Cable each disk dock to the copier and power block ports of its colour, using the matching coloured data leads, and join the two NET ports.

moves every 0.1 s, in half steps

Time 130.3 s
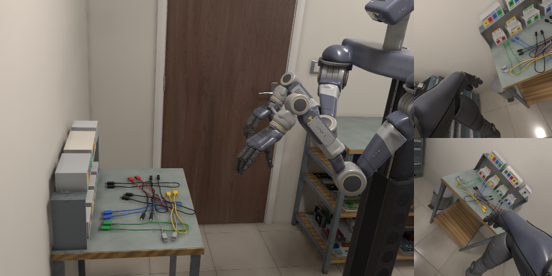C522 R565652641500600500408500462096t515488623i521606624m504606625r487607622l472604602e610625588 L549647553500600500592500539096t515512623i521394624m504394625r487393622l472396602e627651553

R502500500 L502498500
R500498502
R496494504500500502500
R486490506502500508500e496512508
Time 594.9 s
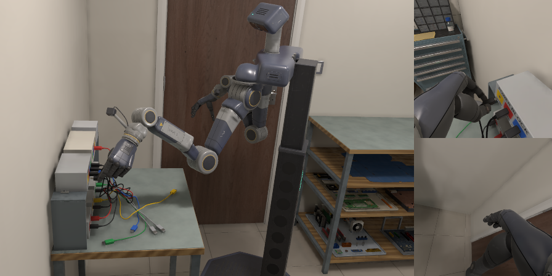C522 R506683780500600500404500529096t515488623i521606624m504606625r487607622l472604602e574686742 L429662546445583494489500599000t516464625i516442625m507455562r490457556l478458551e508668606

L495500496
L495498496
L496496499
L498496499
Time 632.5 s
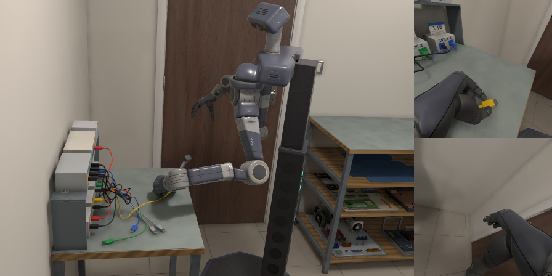C522 R506683780500600500404500529096t515488623i521606624m504606625r487607622l472604602e574686742 L478713626526576559589504455005t516468625i516441626m506456568r491460560l479460554e558678609

Lt500489497m500500497r499500497l500499498
Lt500487496i502511496m500500497r499499498l500499498
L502498501t501481494i503516494m500500497
L502494501t501480493i503517493r500499499l500499498
L502488501500500500500t500483495i502515495m500499498r500499499
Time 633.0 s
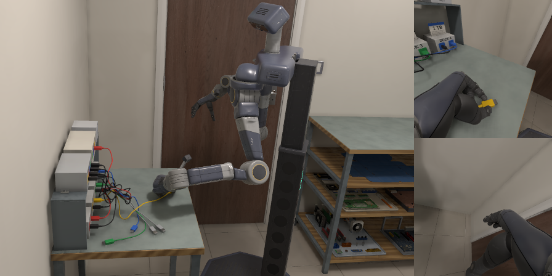C522 R506683780500600500404500529096t515488623i521606624m504606625r487607622l472604602e574686742 L477713626526576559589504455004t516468625i516441626m506456564r490459557l478459552e558678609

L501484498499500497500t500489497i501510497r500499499
L500480496t500491498i501508498r500499499
L498476495499500497500t501491498i501509497
L496474492498500495500
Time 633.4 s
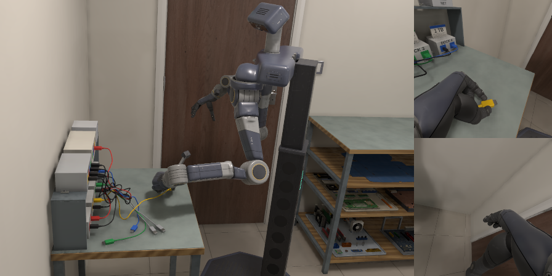C522 R506683780500600500404500529096t515488623i521606624m504606625r487607622l472604602e574686742 L477708625528576558589502455005t515467625i515440626m506455563r490458556l478458551e557677606

L497474490
L498482493
hold
hold
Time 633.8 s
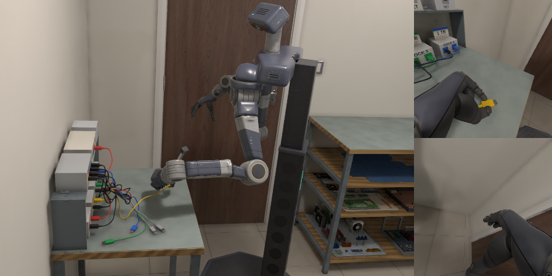C522 R506683780500600500404500529096t515488623i521606624m504606625r487607622l472604602e574686742 L476705624529576558589500455005t515468625i516441626m506455563r490458556l478458551e556675603

hold
L502498501t502490497i502510497
L500496500500498500500t502489497r500499500
L501496498500488500500e507510522
L503496497500476500500i501511497
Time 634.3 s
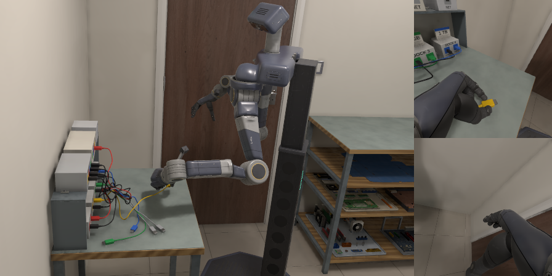C522 R506683780500600500404500529096t515488623i521606624m504606625r487607622l472604602e574686742 L476705624527576559591500459005t516467625i516440626m506455563r490457556l478458551e557676605

L503492497500468500500
L503492499498466499500
L501492498498466499500
L501490496500466500500i502512496
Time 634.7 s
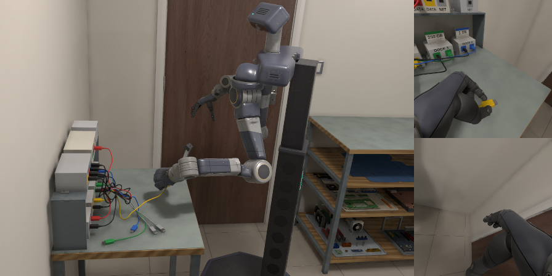C522 R507683780500600500404500529096t515488623i521606624m504606625r487607622l472604602e574686742 L475703623511577563599500483004t516467625i515440626m506455563r490457556l478458551e562681618

L501490496500466500500i502511496
L500490496500464500500i502512496
L498488495500464500500t501488496
L498486495500466500500t500490497i501510497
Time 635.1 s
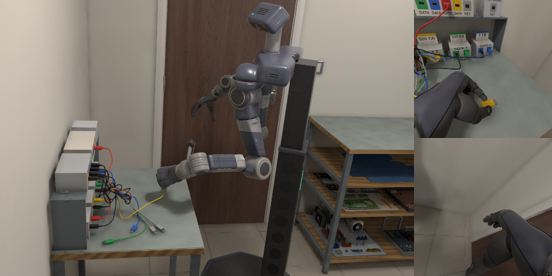C522 R506683780500600500404500529096t515488623i521606624m504606625r487607622l472604602e574686742 L474701622493576564599500511004t517467625i516441626m506455563r490457556l478458551e564683633

L500488496500466500500
L500488496500464500500i502511496
L500486496500464500500
L497486497500466500500
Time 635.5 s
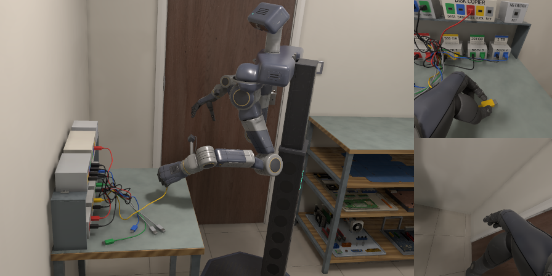C522 R507683780500600500404500529096t515488623i521606624m504606625r487607622l472604602e574686742 L472698621476577560593500537004t516467625i516441626m506455563r490457556l478458551e576679634

L496486499500466500500
L497488497500464500500
L499488497500464500500
L498488499500466500500
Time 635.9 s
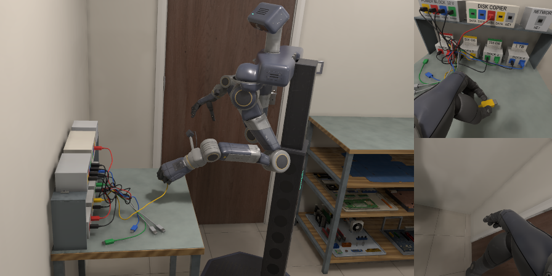C522 R506683780500600500404500529096t515488623i521606624m504606625r487607622l472604602e574686742 L471696620463577552581500558004t516468625i516441626m506455563r490457556l478458551e583676637

L498490499500468500500
L499490497502472501500
L497490497500484500500
L494490498500492500500
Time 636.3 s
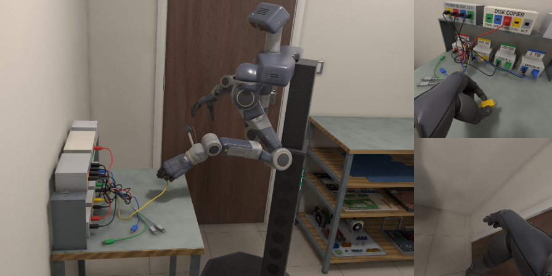C522 R507683780500600500404500529096t515488623i521606624m504606625r487607622l472604602e574686742 L469693620452577542566500575004t516467625i516441626m506455563r490457556l478458551e584675640

L483480500500484500500
L470464502500470500500
L459450502500464500500
L449442500500462500500t501489497
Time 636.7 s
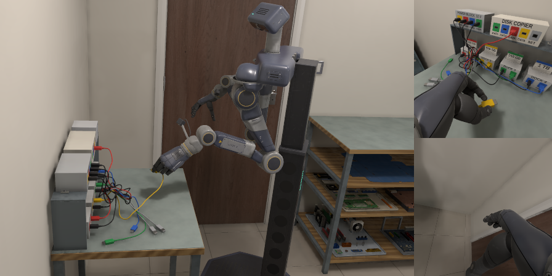C522 R507683780500600500404500529096t515488623i521606624m504606625r487607622l472604602e574686742 L463686620444576533550500586004t516467625i516441626m506455563r490457556l478458551e575680642

L442438500500462500500t501487496i502514495
L442436500500462500500t501485495i502515494
L442436500500462500500t501487496i502513495
L442436500498462499500t500491497i502508497
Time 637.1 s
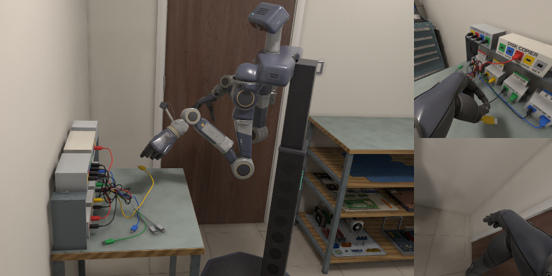C522 R506683780500600500404500529096t515488623i521606624m504606625r487607622l472604602e574686742 L449672619437576515523499597000t517460623i517449623m506455563r490457556l478458551e546686641

L439440499498462499500t500490496i502508497
L433448497500462500500t498503502i499495503m500501511r500503510l501502509
L426464494500464500500t498501502i498497503
L421478488500466500500t499500502i499499502
